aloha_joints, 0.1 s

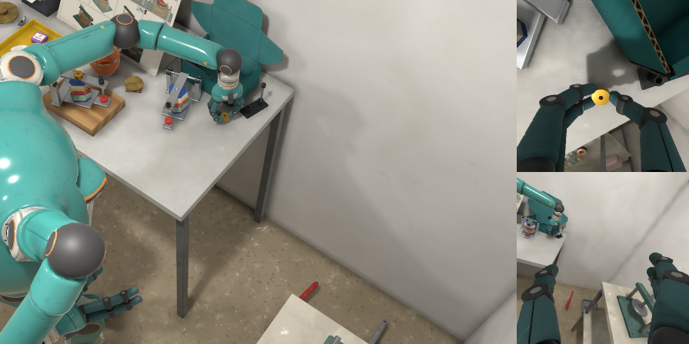R joints 168 65 74 144 -133 -115 -132, 155 -370 347, 90 42 -9, 40 -76 52, 126, tips 0 -75 146, 12 74 147, -12 74 147. L joints 82 48 -67 67 -97 85 33, 585 233 39, 1 0 -100, 100 -4 1, 16, tips 0 16 145, 12 -16 146, -12 -17 146. Torso joints 473. Base. Camera 143 -971 1629, 25 51 -83, 95 -30 10
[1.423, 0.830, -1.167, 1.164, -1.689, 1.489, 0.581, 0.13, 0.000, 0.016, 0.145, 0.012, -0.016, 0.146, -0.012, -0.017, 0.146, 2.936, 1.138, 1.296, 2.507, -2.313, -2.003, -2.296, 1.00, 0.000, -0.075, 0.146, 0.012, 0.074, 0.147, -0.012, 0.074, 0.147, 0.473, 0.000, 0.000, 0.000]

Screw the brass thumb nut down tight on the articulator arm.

[1.422, 0.830, -1.167, 1.165, -1.690, 1.488, 0.590, 0.01, 0.000, 0.002, 0.139, 0.012, -0.007, 0.143, -0.012, -0.006, 0.142, 2.935, 1.139, 1.297, 2.507, -2.312, -2.003, -2.295, 1.00, 0.000, -0.075, 0.146, 0.012, 0.074, 0.147, -0.012, 0.074, 0.147, 0.473, 0.000, 0.000, 0.000]
